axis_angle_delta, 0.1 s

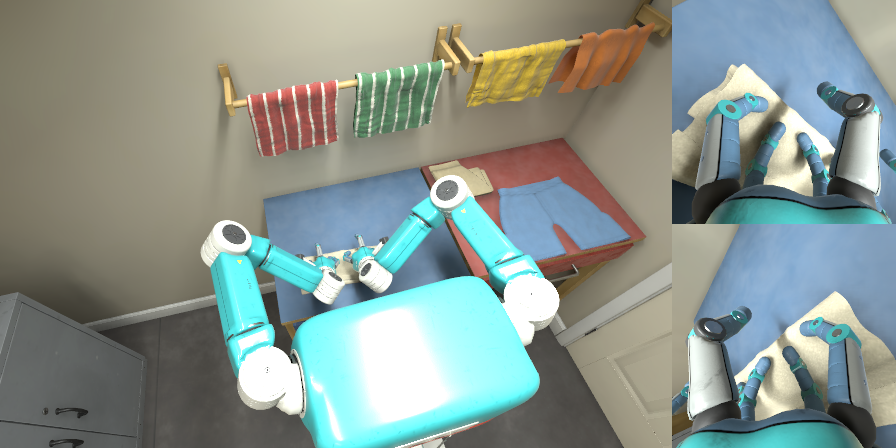R 426 -26 839, 76 -1 -65, -65 9 -75, 46, tips 0 -52 124, 31 0 123, 0 7 121, -32 0 123. L 429 104 837, 75 -1 -66, 66 -6 75, 46, tips 0 53 124, 32 0 123, 0 -6 121, -31 0 123. Base. Camera -126 147 1868, 55 -10 -83, -25 -97 -5

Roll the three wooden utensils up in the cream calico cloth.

right position: 1.0 -0.1 -0.1; rotation: -0.10 -1.00 -0.01 0.5; gripper: 5.1; thumb: 0.0 0.1 0.0; index: 0.1 0.0 0.1; middle: 0.0 0.5 0.3; ring: 0.0 0.0 0.0
left position: 1.0 -0.1 -0.1; rotation: -0.10 -1.00 0.00 0.4; gripper: 5.1; thumb: 0.0 0.0 0.0; index: 0.0 0.0 0.0; middle: 0.0 -0.5 0.2; ring: 0.0 0.0 0.0
